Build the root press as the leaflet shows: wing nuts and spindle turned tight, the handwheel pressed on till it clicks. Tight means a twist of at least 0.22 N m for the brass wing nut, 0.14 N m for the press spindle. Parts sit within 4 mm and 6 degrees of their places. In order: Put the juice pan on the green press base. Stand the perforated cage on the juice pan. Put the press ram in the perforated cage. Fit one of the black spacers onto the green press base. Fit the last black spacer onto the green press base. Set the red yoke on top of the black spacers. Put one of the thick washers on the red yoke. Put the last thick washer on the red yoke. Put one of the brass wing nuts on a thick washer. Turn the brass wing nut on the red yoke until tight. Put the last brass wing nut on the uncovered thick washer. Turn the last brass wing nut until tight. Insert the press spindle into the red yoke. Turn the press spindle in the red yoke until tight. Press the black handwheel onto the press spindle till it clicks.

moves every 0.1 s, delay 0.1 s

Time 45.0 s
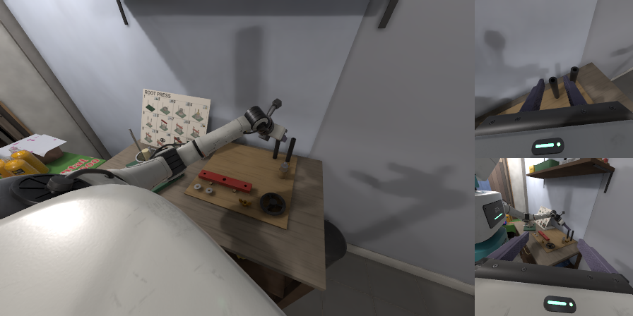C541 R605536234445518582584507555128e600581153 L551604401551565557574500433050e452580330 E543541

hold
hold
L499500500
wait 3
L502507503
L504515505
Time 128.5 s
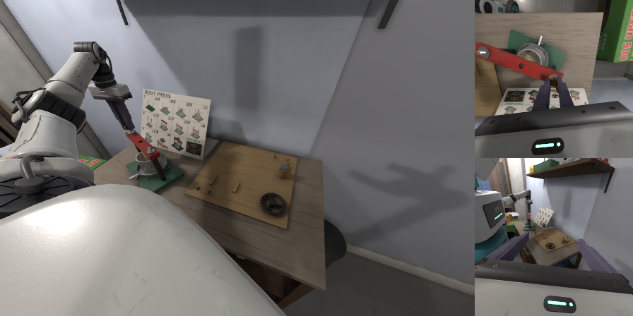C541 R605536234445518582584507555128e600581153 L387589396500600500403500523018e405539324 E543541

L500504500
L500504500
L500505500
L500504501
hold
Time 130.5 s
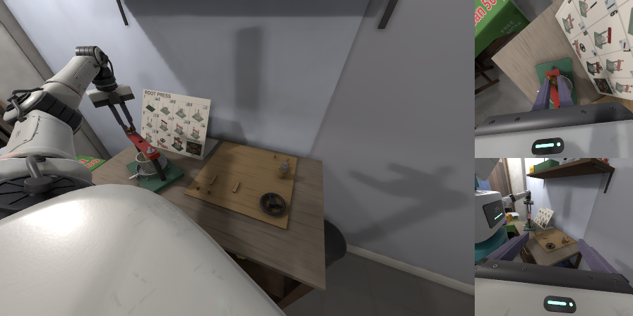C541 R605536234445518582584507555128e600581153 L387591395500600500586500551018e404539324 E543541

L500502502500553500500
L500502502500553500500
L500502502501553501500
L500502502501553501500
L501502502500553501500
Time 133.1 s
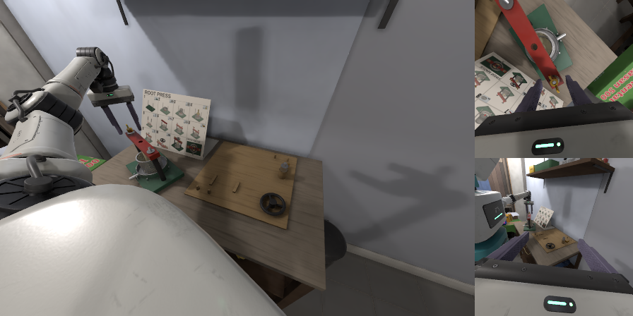C541 R605536234445518582584507555128e600581153 L387592396500600501416500446061e404539323 E543541

L500500499500450500500
L500500500500446500500
L500500500500446500500
L501501500501446499500
L500500500501446499500
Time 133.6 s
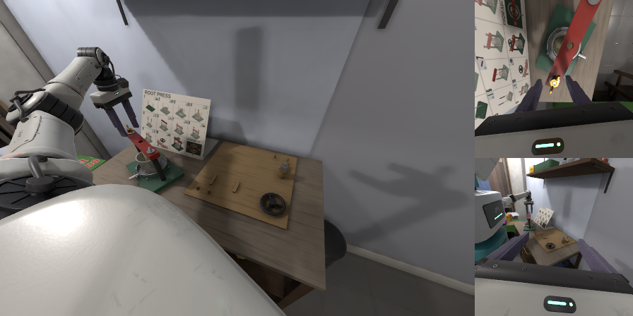C541 R605536234445518582584507555128e600581153 L387592395500600501511501401061e403539323 E543541

L499499500500446499500
L500500501500446500500
L501501500500446500500
L500500500500446500500
L499499500500445500500
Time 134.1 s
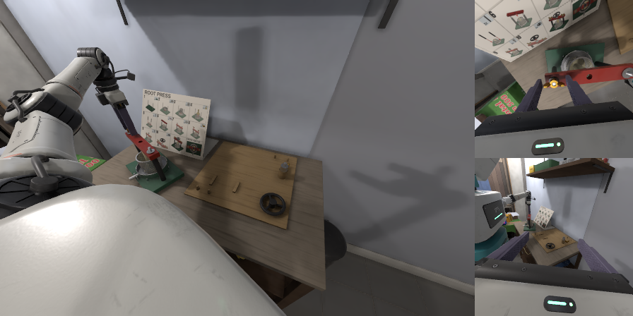C541 R605536234445518582584507555128e600581153 L387592396499600500586501450061e404539324 E543541

L501500500501445499500
L500500500501446500500
L499500500500446500500
L501500501500446499500
L500500500500446499500
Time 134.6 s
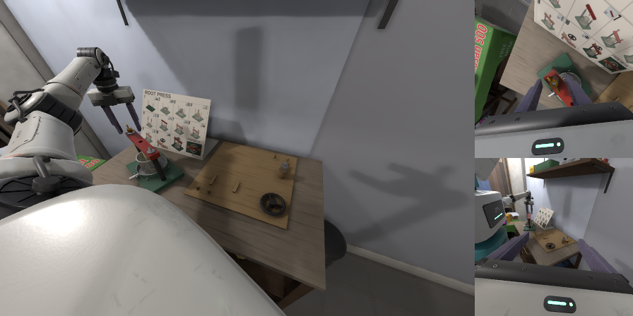C541 R605536234445518582584507555128e600581153 L387592396500600501581499558061e404539323 E543541

L500500499500446500500
L500500500500446500500
L500500500500446500500
L500501500500446500500
L500500500500446500500
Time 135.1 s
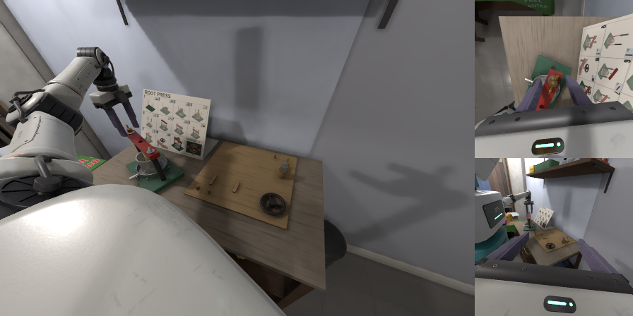C541 R605536234445518582584507555128e600581153 L387592396499600501491499600061e404540323 E543541

L500500500500445499500
L500500500500445499500
L500500500500446500500
L500500500500446500500
L500500500500448500500
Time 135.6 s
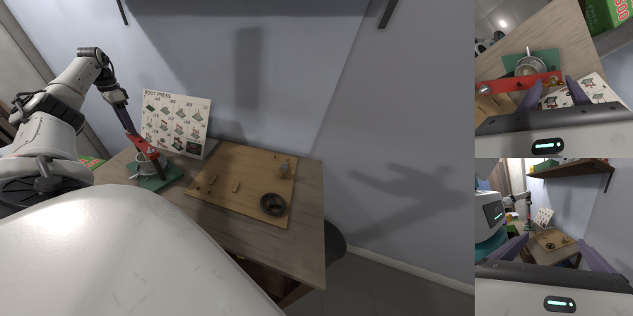C541 R605536234445518582584507555128e600581153 L387592396500600501414500552061e404540324 E543541

L500500500500455500500
L500500500500465500460
L500500500500481500460
L500500500500495500460
hold
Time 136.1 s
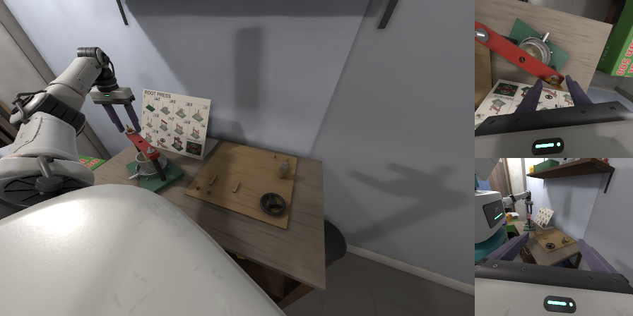C541 R605536234445518582584507555128e600581153 L387592396500600500400500502055e404540324 E543541

hold
L500500500500500500460
L501500500500500500477
hold
hold
L500500500501514500500
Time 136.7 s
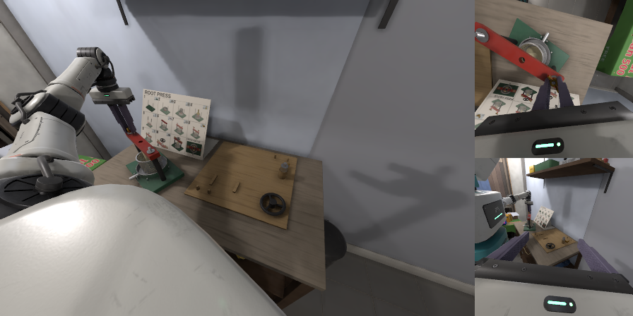C541 R605536234445518582584507555128e600581153 L387592396500600500400500502018e404540324 E543541

L500500500500530500500
L500500500500542501500
L500500500500550501500
L500500500500553501500
L500500500500554501500
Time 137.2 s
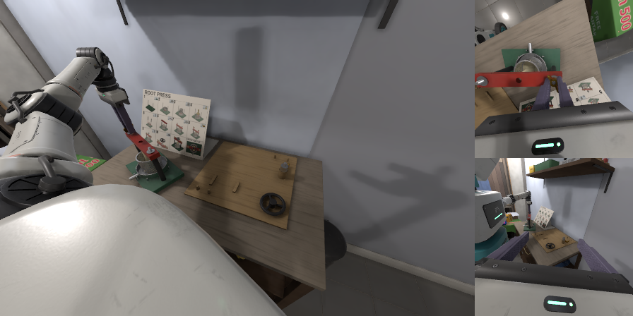C541 R605536234445518582584507555128e600581153 L387592395500600501432499574018e403539323 E543541

L500500501500554501500
L500500501500554501500
L499500501500555501500
L499500501500555501500
L499500501501554501500
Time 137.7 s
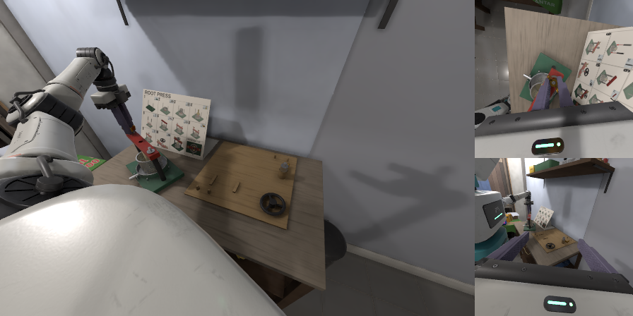C541 R605536234445518582584507555128e600581153 L387592395500600500530500596018e404540324 E543541

L499500502501554501500
L499500502500554501500
L500500502501554501500
L500500502501555501500
L500500502500555500500
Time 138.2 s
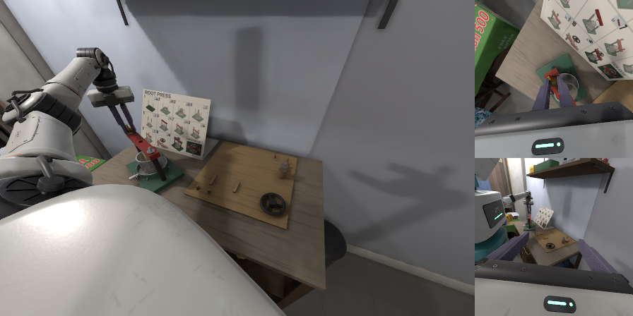C541 R605536234445518582584507555128e600581153 L387592395500600500597500523018e403539323 E543541

L500500502500554500500
L500500502501554501500
L500500502501555500500
L501500502500555500500
L501500502500554501500
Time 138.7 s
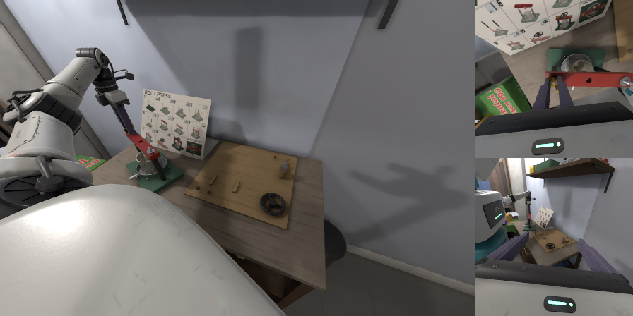C541 R605536234445518582584507555128e600581153 L387592395500600500561500421018e404540323 E543541

L501500502501554500500
L501500502500555500500
L501500502500555500500
L502500502501554500500
L501500501501554500500
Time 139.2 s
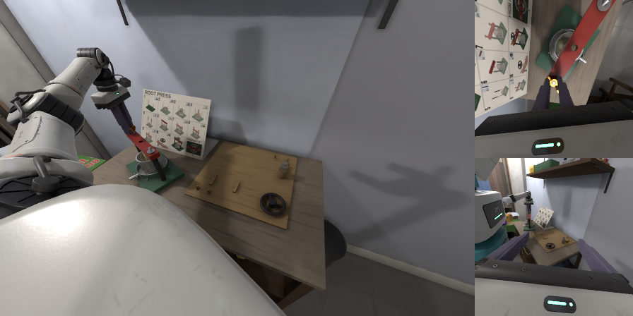C541 R605536234445518582584507555128e600581153 L387592395500600500473500404018e403539323 E543541

L501500501500555500500
L501500501500553500500
L501500501500545500500
L501500501500535500540
L501500500500519500540
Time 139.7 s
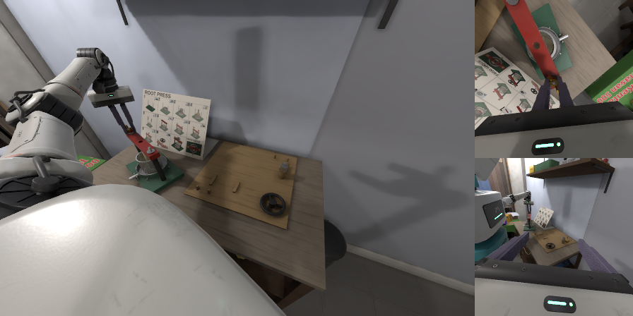C541 R605536234445518582584507555128e600581153 L387592396500600500408500461018e404540324 E543541

L501500500500506500540
L501500500500500500540
L500500500500499500531
hold
hold
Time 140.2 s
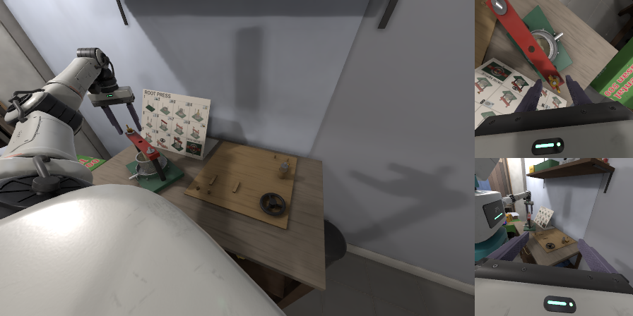C541 R605536234445518582584507555128e600581153 L387592396500600501406500465062e404539323 E543541

hold
hold
L500500500500486500500
L500500500500471500500
L500500500500459500500
L500500500500450500500
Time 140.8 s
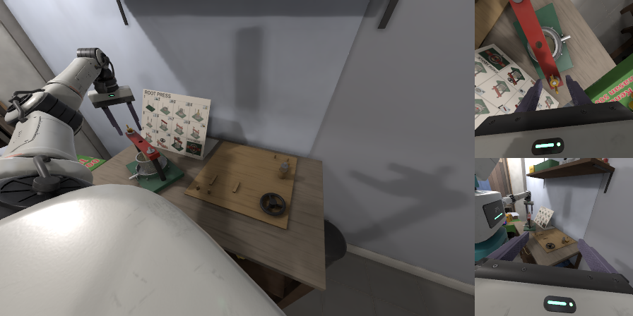C541 R605536234445518582584507555128e600581153 L387592396500600501427500432062e404539323 E543541

L500500500500446500500
L500500500500446500500
L500500500500446500500
L500500500501446499500
L500500500501446499500
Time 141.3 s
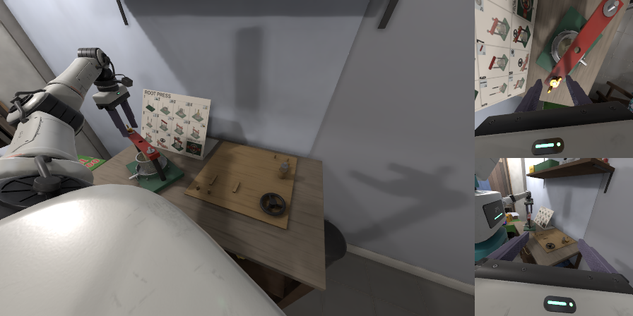C541 R605536234445518582584507555128e600581153 L387592396500600501521501402062e403539323 E543541

L499500500500446500500
L500500501500446500500
L501500500500446500500
L500500500500446499500
L500500500501446499500
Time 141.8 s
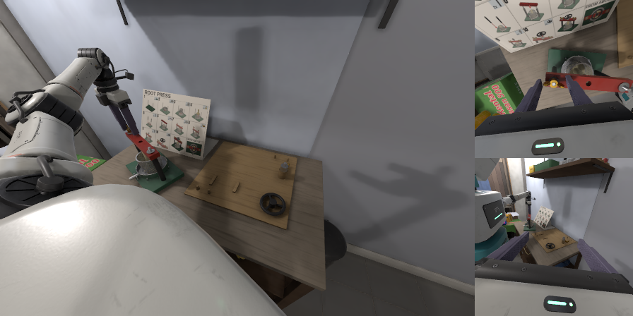C541 R605536234445518582584507555128e600581153 L387592396500600500595500468062e404540324 E543541

L500500500500446500500
L499499500500445500500
L501500501500446500500
L499500500500446500500
L500500500500446500500
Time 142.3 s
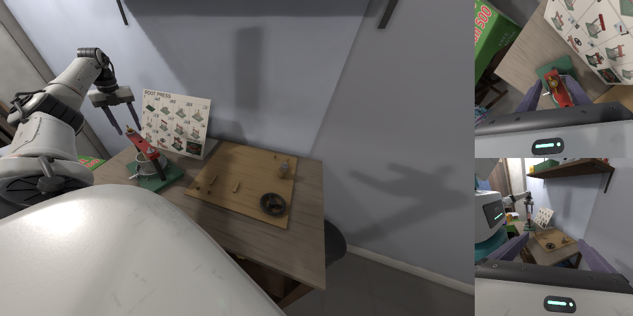C541 R605536234445518582584507555128e600581153 L387592396500600501568500573062e404540324 E543541

L500500500500446500500
L501500500501446499500
L500500500501446500500
L499500499500446500500
L500500500500446499500
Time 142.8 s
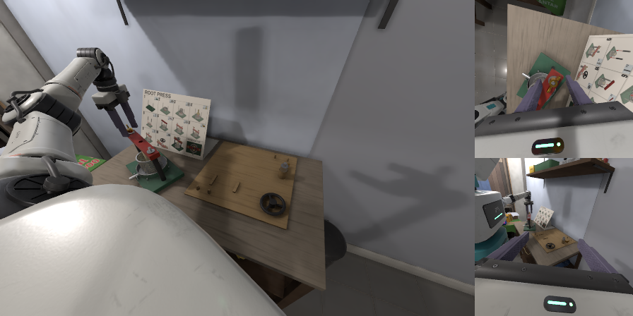C541 R605536234445518582584507555128e600581153 L387592396500600501482499598062e403540323 E543541

L500500500500445499500
L500500500500445499500
L501500500500446500500
L501500500500448500500
L500500499500455499500
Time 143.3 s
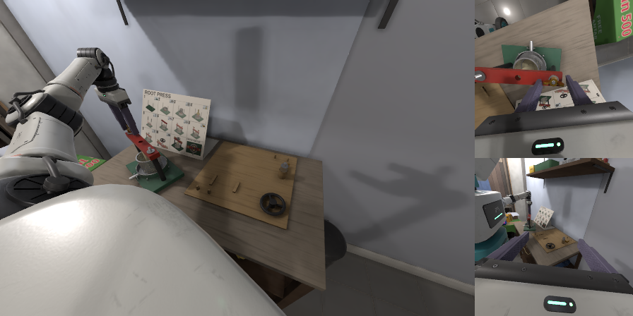C541 R605536234445518582584507555128e600581153 L387592396499600501406499534062e403540323 E543541

L500500499500466499460
L500500500500481500460
L500501500500495500460
hold
L500500500500500500460
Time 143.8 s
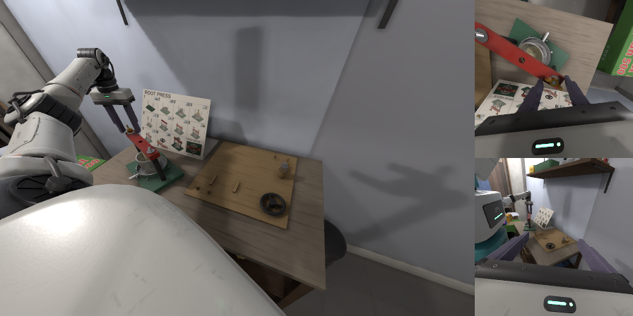C541 R605536234445518582584507555128e600581153 L387592396500600501400500503034e403540323 E543541

L500500500500500500466
hold
hold
hold
L500500500500514500500
L500500500500529500500
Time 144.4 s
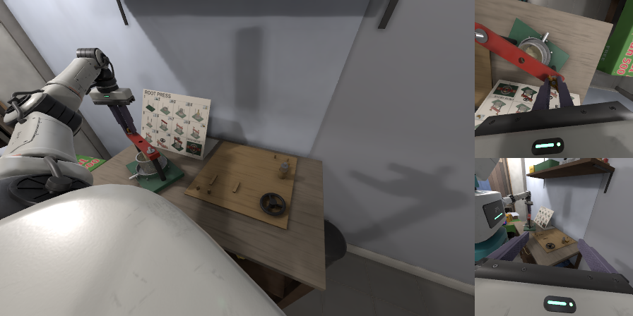C541 R605536234445518582584507555128e600581153 L387592396500600501401500512018e403540323 E543541

L500500500500541501500
L500500501500550501500
L500500501500554501500
L500500501500554501500
L500500501500554501500
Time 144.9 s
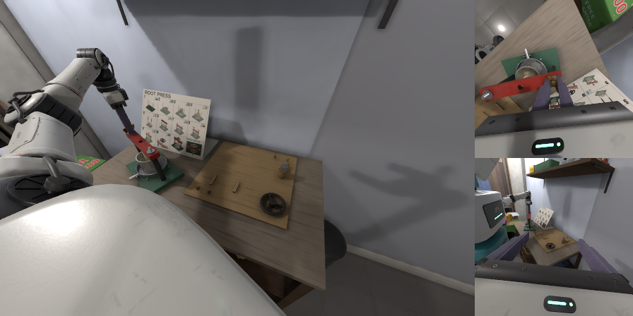C541 R605536234445518582584507555128e600581153 L387592395500600501449500586018e403540323 E543541

L500500501500555501500
L500500501500555501500
L500500501500554501500
L499500501501554501500
L500500501501555501500
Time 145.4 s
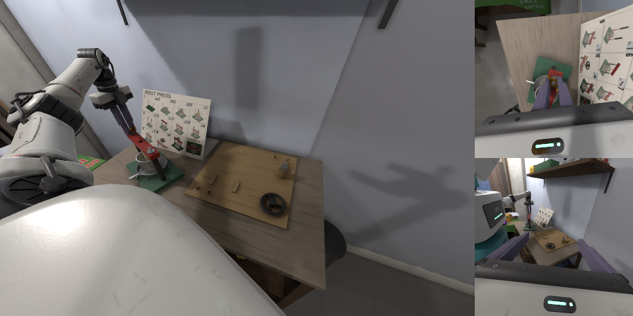C541 R605536234445518582584507555128e600581153 L387592395500600501558500582018e403540323 E543541

L500500502500555501500
L500500502500555500500
L500500502501554500500
L500500502501554500500
L500500502500555501500
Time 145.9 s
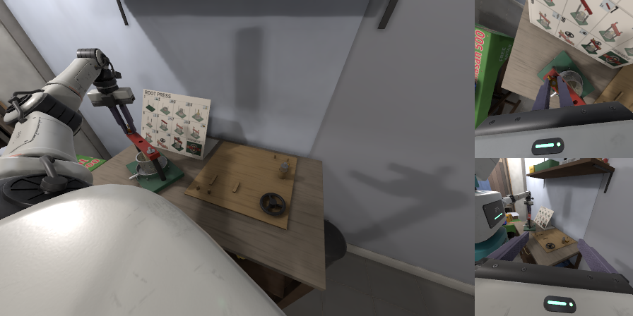C541 R605536234445518582584507555128e600581153 L387593395500600500600500502018e403540323 E543541

L500500502501555501500
L501500502501554500500
L501500502500554500500
L501500502500555500500
L501500502500555500500
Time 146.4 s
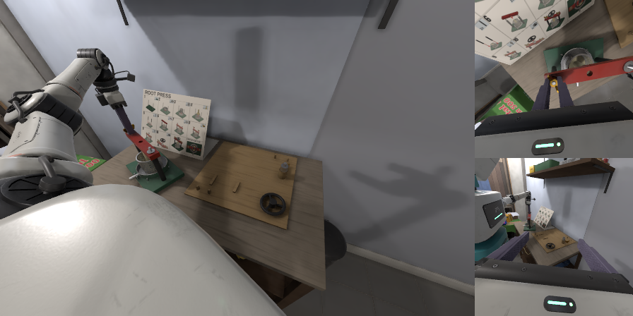C541 R605536234445518582584507555128e600581153 L387593395500600500543500410018e404540323 E543541

L501500502501555501500
L501500502501555501500
L501500501500555501500
L501500501500555501500
L501500501500555501500
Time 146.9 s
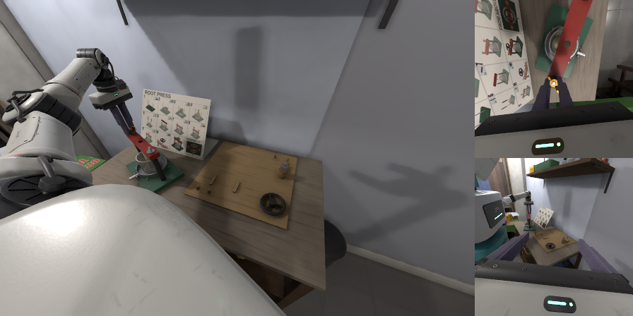C541 R605536234445518582584507555128e600581153 L387593395500600500453500412018e403539323 E543541

L501500501500553501500
L501500501500546501500
L501500501500536501540
L501500501500519501540
L501500501500506500540
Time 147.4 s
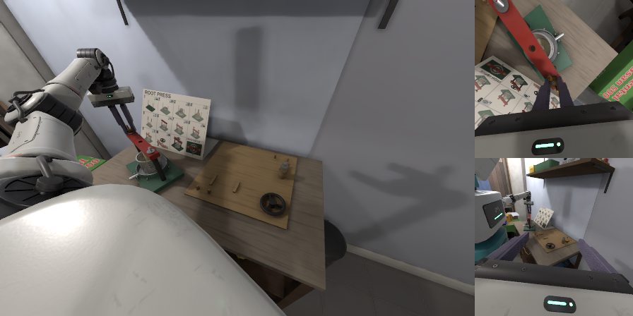C541 R605536234445518582584507555128e600581153 L387593396500600500406500467025e404540323 E543541

L501500501500501500540
L499500500500499501526
hold
hold
hold
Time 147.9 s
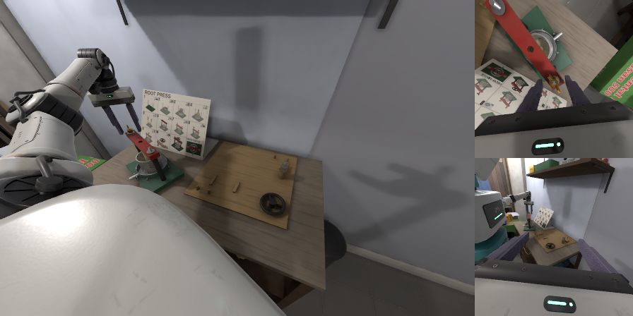C541 R605536234445518582584507555128e600581153 L387593396500600500406500466058e404540323 E543541

hold
hold
hold
L500500500500487500500
L500500500500471500500
L501500500500458500500
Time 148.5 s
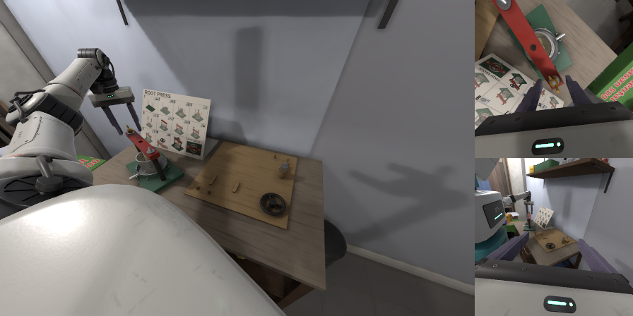C541 R605536234445518582584507555128e600581153 L387593396500600500420500440061e404540323 E543541

L501500500501450499500
L500500500501447499500
L499500500500446500500
L500500500500446500500
L500500500500446499500
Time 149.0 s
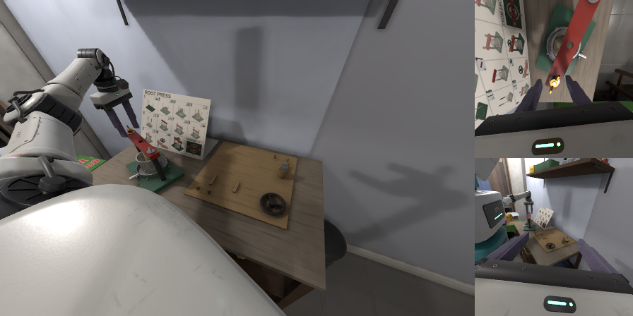C541 R605536234445518582584507555128e600581153 L387593396499600501499501400061e403539323 E543541

L500500500500446499500
L501500501500445500500
L500500500500445500500
L499500500501446500500
L499500500501446500500
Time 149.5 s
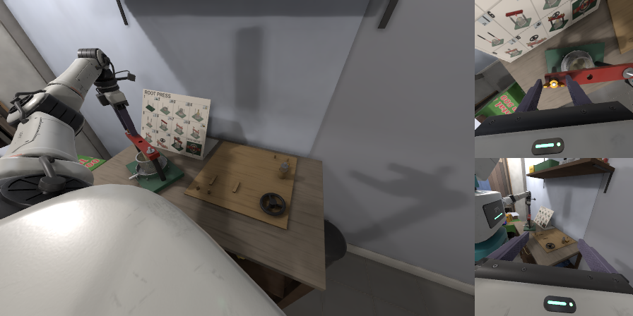C541 R605536234445518582584507555128e600581153 L387593396500600501586501449061e403540323 E543541

L500500500500446499500
L500500500500446499500
L501500500500446500500
L500500500500446500500
L500500500500446500500
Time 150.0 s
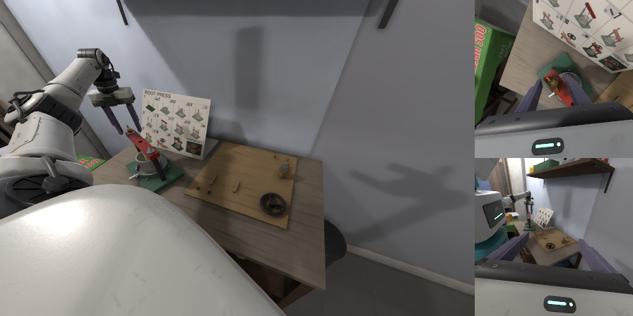C541 R605536234445518582584507555128e600581153 L387593396500600501582500557061e403540323 E543541

L500500500500446500500
L500500500500445500500
L500500500500445500500
L500500500501446499500
L500500500501446499500
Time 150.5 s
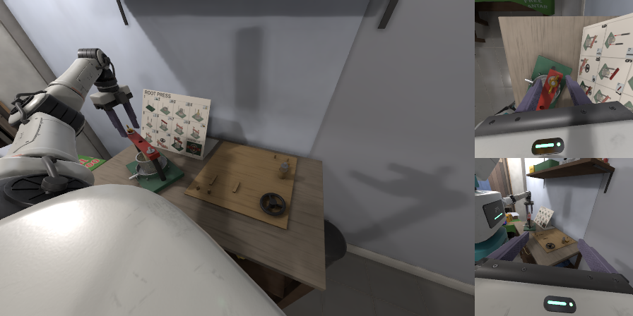C541 R605536234445518582584507555128e600581153 L387593395500600501492499600061e403540323 E543541

L500500500500446500500
L501500501500446500500
L500500500500446500500
L500500499500446499500
L500500499500447499500
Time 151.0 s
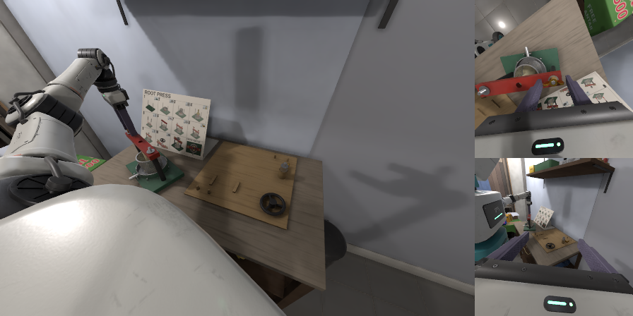C541 R605536234445518582584507555128e600581153 L387592396500600501410499544061e403540323 E543541

L500500500500455500500
L500500500500466500460
L500500500500481500460
L500500500500494500460
L500500500500500500460
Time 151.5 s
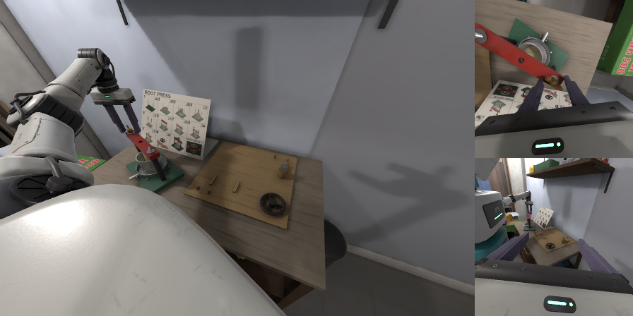C541 R605536234445518582584507555128e600581153 L387593396499600501400499503034e404540323 E543541

L500500500500501499466
hold
L500500500500500500500
hold
hold
L500500500500514500500
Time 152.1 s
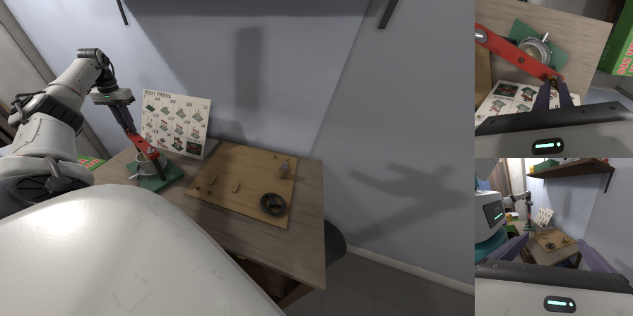C541 R605536234445518582584507555128e600581153 L387593396500600501400500503018e404540323 E543541

L500500500500529500500
L500500500500541500500
L500500500500550501500
L500500500500554501500
L500500500500555501500
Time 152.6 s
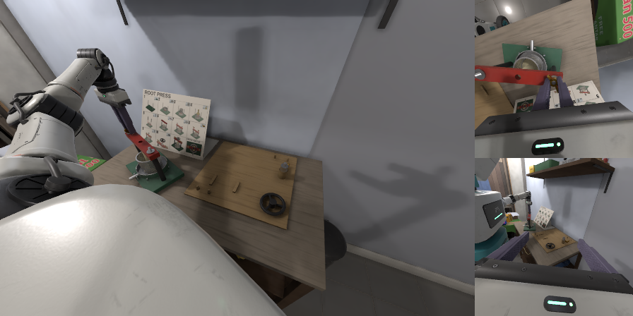C541 R605536234445518582584507555128e600581153 L387593395500600501433500574018e403540323 E543541

L500500501500555501500
L499501501500555501500
L499501501501554501500
L499501501501554501500
L499501501500555501500
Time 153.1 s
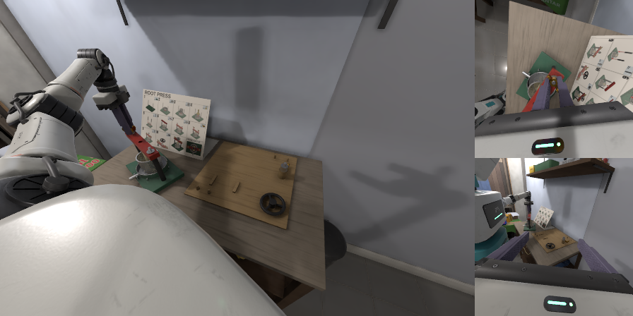C541 R605536234445518582584507555128e600581153 L387593395500600501529499596018e403539323 E543541

L499501502500555501500
L499501502501555501500
L499501502501555501500
L499501502500554501500
L500501503500554501500
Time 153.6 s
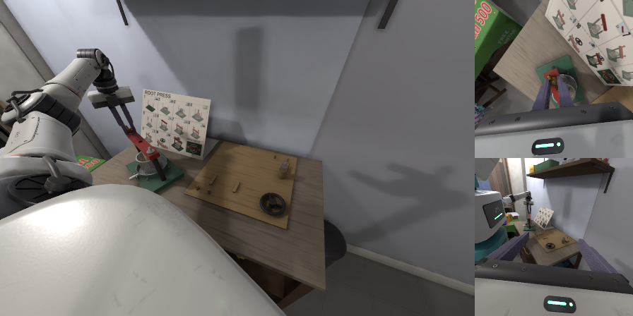C541 R605536234445518582584507555128e600581153 L387593395500600500595500533018e403540323 E543541

L500501503501555501500
L500501502501555500500
L500501502500555501500
L501501503500555501500
L501501502500555501500
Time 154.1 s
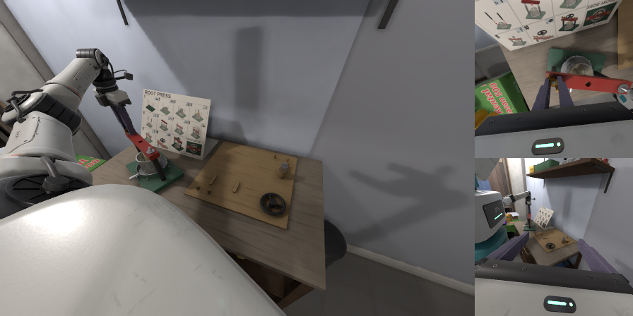C541 R605536234445518582584507555128e600581153 L387593395500600500569500428018e404540323 E543541

L501501502501555501500
L501501502500555501500
L501501502500555501500
L502501502500555500500
L502501501500555501500
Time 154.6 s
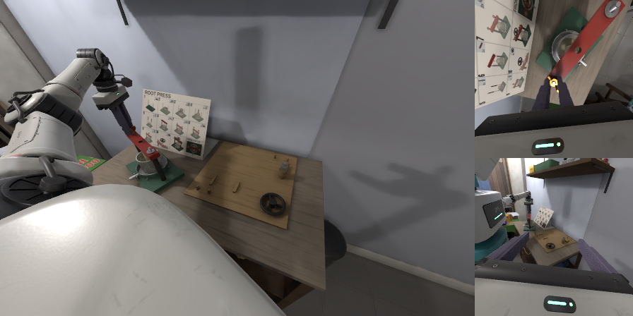C541 R605536234445518582584507555128e600581153 L387593395500600500472500404018e404540323 E543541

L502501501500555501500
L501502501500553500500
L501502501500545500500
L501502501500535501540
L501502500500520501540
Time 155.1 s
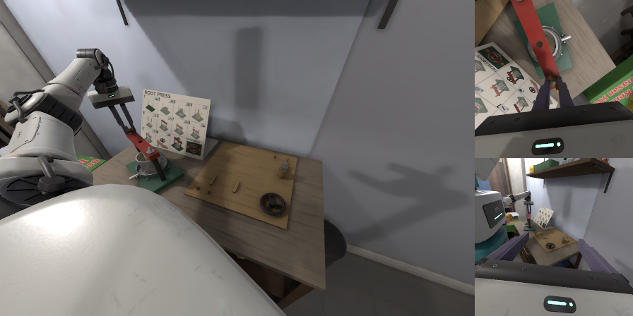C541 R605536234445518582584507555128e600581153 L387593396500600501410500455018e403540323 E543541

L501502500500506500540
L501502500500501500540
L501502501500500500540
L498501501500499500520
hold
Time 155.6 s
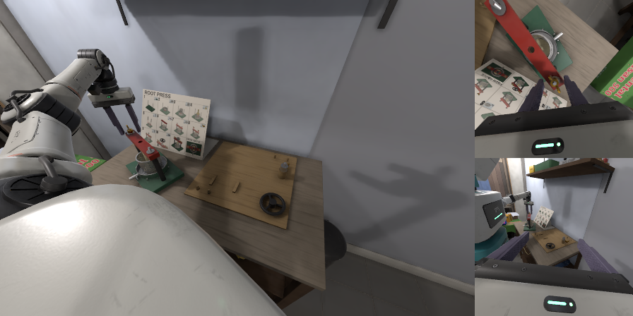C541 R605536234445518582584507555128e600581153 L387593396500600501406500466058e403540323 E543541

hold
hold
hold
hold
L500500500500488500500
L500500500500475500500
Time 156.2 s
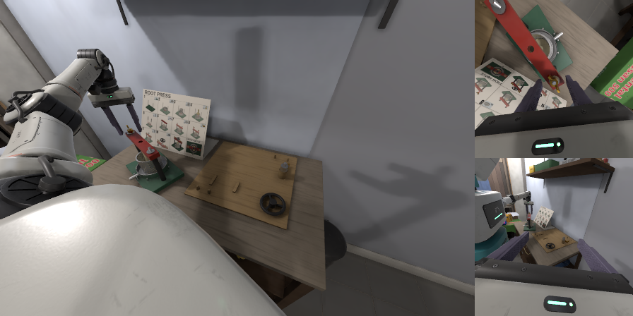C541 R605536234445518582584507555128e600581153 L387593396500600501411500454062e403540323 E543541

L500500500500464500500
L500500500500457500500
L500500500500454500500
L501500500500453500500
L500500500500453499500
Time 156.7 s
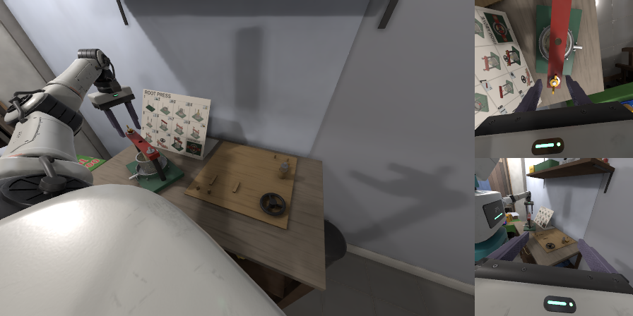C541 R605536234445518582584507555128e600581153 L387593396499600501466500406062e403540323 E543541

L500500500500453499500
L500500500500453500500
L500500500500453500500
L500500500501453500500
L500500500501453500500
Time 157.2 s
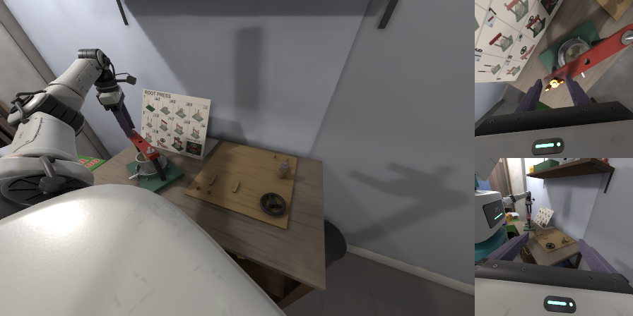C541 R605536234445518582584507555128e600581153 L387593396500600501553501415062e403540323 E543541

L500500500500453500500
L500500500500455499500
L500500500500461499500
L499500500500470500460
L500500501500484500460
